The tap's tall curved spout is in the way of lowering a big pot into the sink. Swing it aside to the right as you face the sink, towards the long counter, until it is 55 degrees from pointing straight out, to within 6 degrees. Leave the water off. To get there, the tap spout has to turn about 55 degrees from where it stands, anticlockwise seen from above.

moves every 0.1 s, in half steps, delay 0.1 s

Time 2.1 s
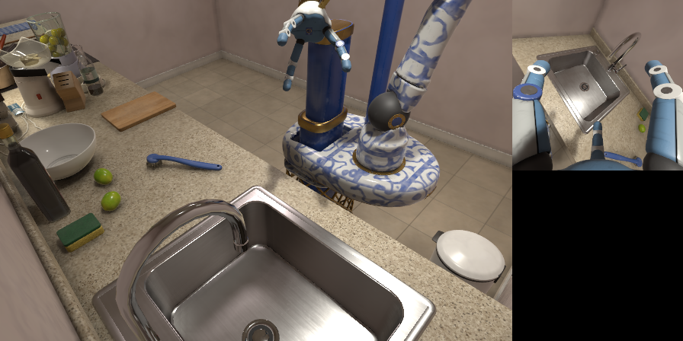C540 R521567416481547414402499520142t500418647i571541647m429541647e613545463

hold
R500504488504500499500
R499512469508502499500
R498520449514504498500
R500526433519506497500
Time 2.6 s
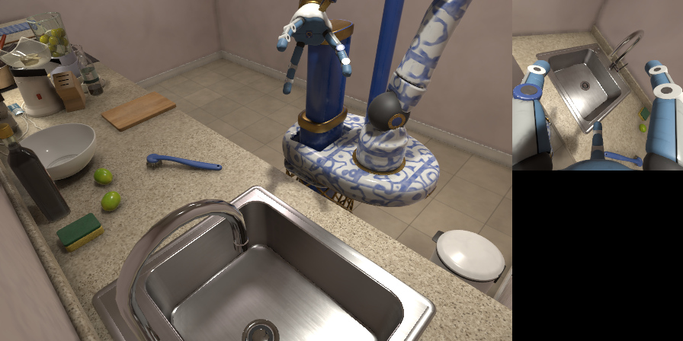C540 R521569412481551416402499521142t500418647i571541647m429541647e613545463

R500532417523506495500
R502536407525506496500
R503538401527506496500e481494477
R505538400529508496500e474492472
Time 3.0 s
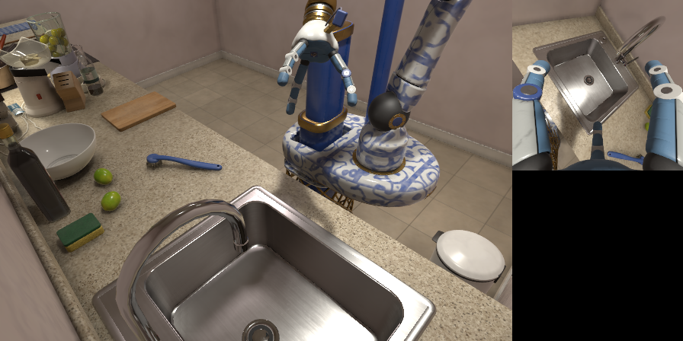C540 R521576395480565426403498525142t500418647i571541647m429541647e612544461

R503540399529508496500e462490472
R503538399527508496500
R499540401527508496500
R497538400529506496500
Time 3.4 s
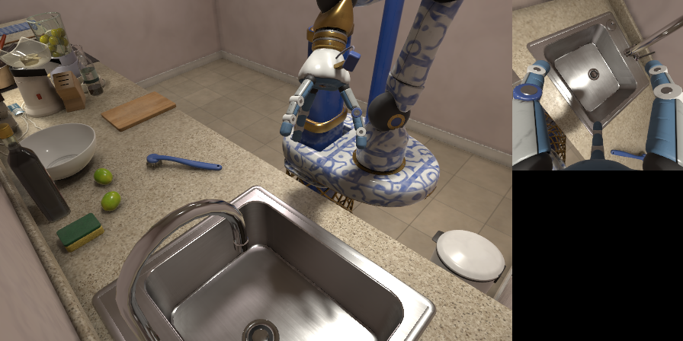C540 R521585374479579443405496530142t500418647i571541647m429541647e604542455

R491536400529506496500
R485532399527506496500
R478528404525506496500
R474526417521506497500
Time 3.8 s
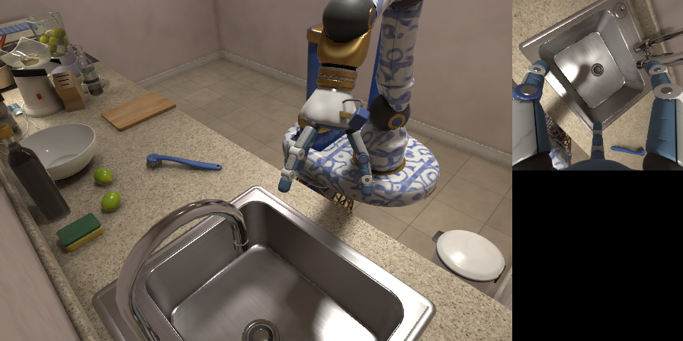C540 R519593354480590461406493533142t500418647i571541647m429541647e577542450

R475522436516506498500
R481516453512504500500
R486510472508502501500
hold
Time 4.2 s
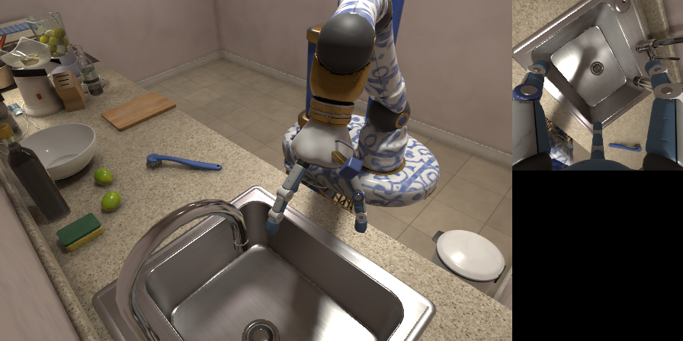C540 R514597342480594473407490535142t500418647i571541647m429541647e556550435

R500500500500500500500
hold
hold
R498506502
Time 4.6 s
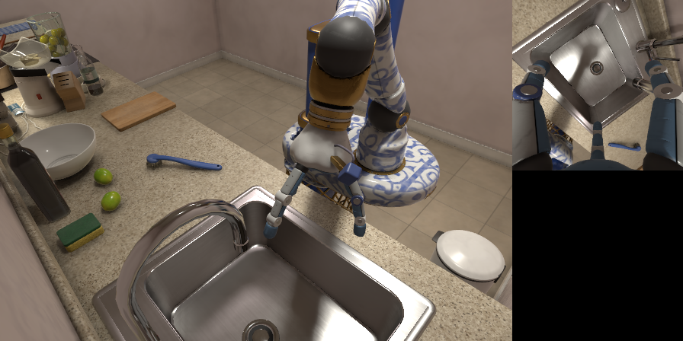C540 R514597341480594474407490535142t500418647i571541647m429541647e554551433

R491516505500502500500
R485528506
R481536507500502500500
R478540511500504500500e488502510
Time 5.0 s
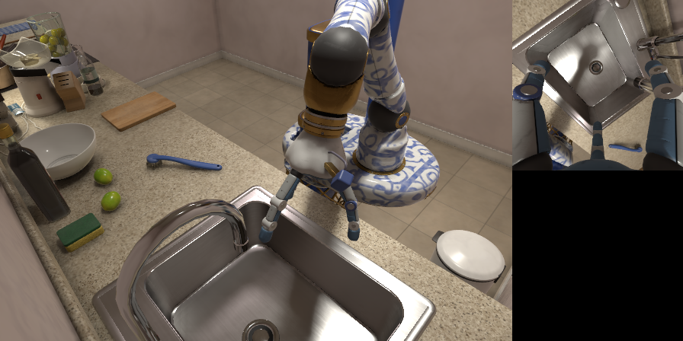C540 R512601342480594474407490536142t500418647i571541647m429541647e554551434

R474540514e486502512
R473532516500504502500e490500511
R475520516500504502500
R479508519
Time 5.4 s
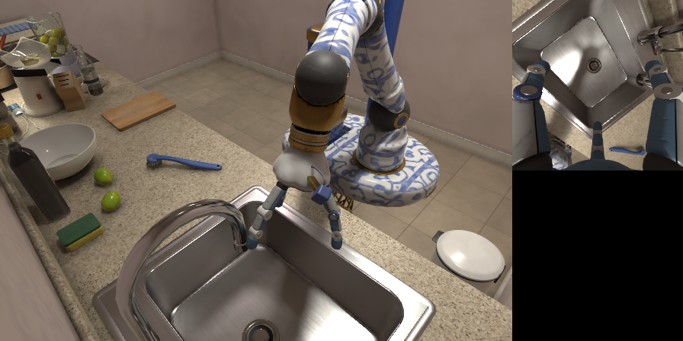C540 R507609345478594475408489539142t500418647i571541647m429541647e552552436

R478502523500498500500
R475500529502494500500
R471500534502492502500
R462500537502490502500
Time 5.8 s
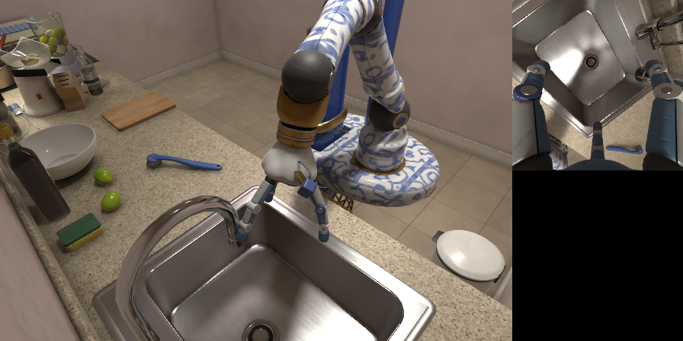C540 R502610350479594475407489536142t500418647i571540647m429541647e551551438

R456500540502490502500i500501500
R449500541502488502500
R446500538502488502500i500502500e479508521
R444500536502490502500i499502500e473512518
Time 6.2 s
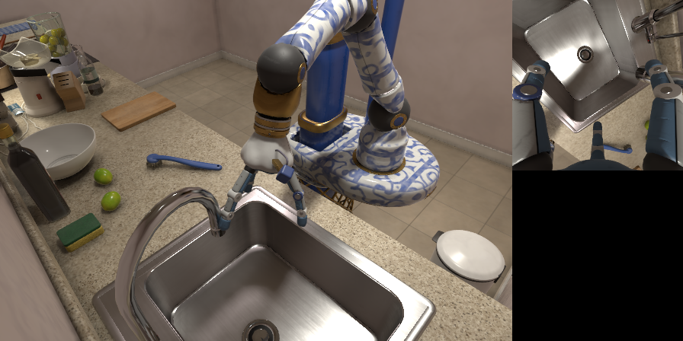C540 R492610358479594474405487528142t500418647i571540647m429541647e550551443

R443500532502490502500
R441500527499488504500
R440502525499488504500
R438500521499488504500
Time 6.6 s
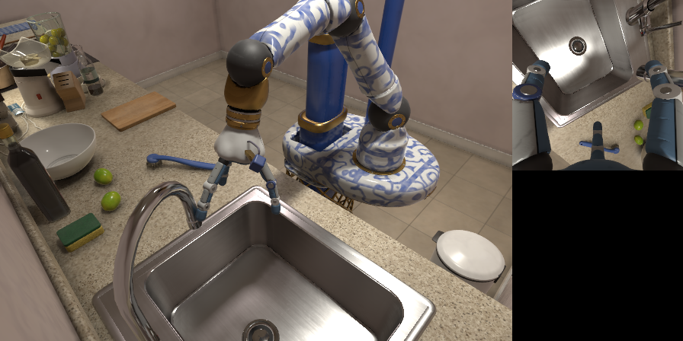C540 R480610365479594473403485520142t500418647i571541647m429541647e544553446

R438500519501488504500
R441502513499490504500
R446502510500490502500i500501499
R454500507500492502500
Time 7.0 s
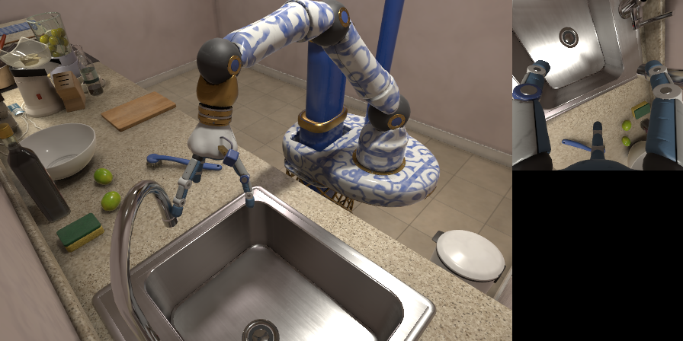C540 R468610368480594471402482512142t500418647i571541647m429541647e537558446

R463500503499494504500
R474500500499496504500
R482500499500496502500i501502500
R490500500
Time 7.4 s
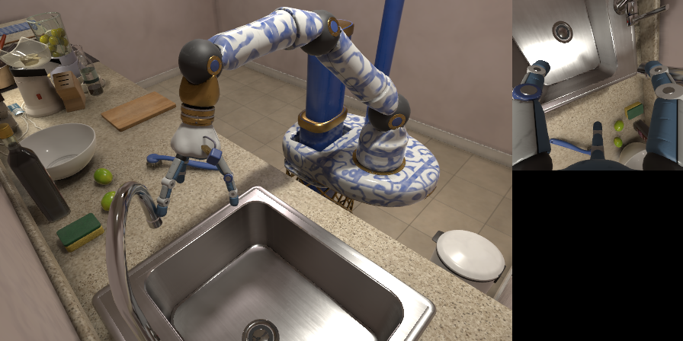C540 R461610369480593470402481507142t500418647i570541646m429541647e532563444

hold
hold
hold
R517494505e508490513
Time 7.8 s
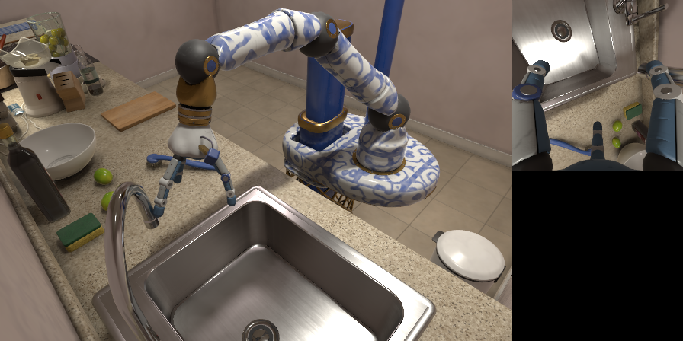C540 R460610369480593470402481506142t500418647i571542646m429541647e531563444

R537486508i499500500e523476524
R561476513i500499500
R574470517
R584468521
